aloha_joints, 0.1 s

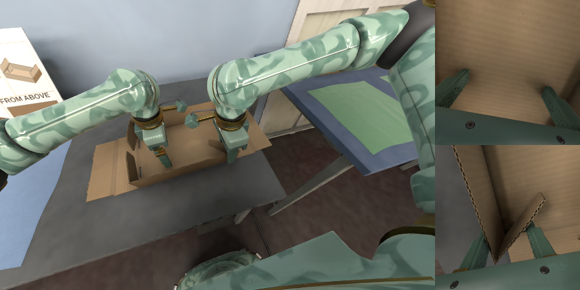R joints 123 35 -106 124 122 -92 21, 449 -117 42, 0 0 -100, 100 5 0, 50. L joints 96 22 -80 99 120 -120 28, 533 61 15, 0 0 -100, -100 -3 0, 110. Torso joints 140. Base. Head -17 54. Camera 233 -22 398, 56 -17 -81, -29 -96 0
[1.684, 0.380, -1.390, 1.722, 2.091, -2.095, 0.485, 1.00, 2.151, 0.606, -1.852, 2.159, 2.135, -1.600, 0.371, 0.46, 0.140, 0.000, 0.000, 0.000, -0.299, 0.949]

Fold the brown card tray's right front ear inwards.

[1.666, 0.377, -1.393, 1.714, 2.075, -2.089, 0.475, 1.00, 2.151, 0.559, -1.847, 2.136, 2.150, -1.594, 0.392, 0.31, 0.139, 0.000, 0.000, 0.000, -0.298, 0.949]
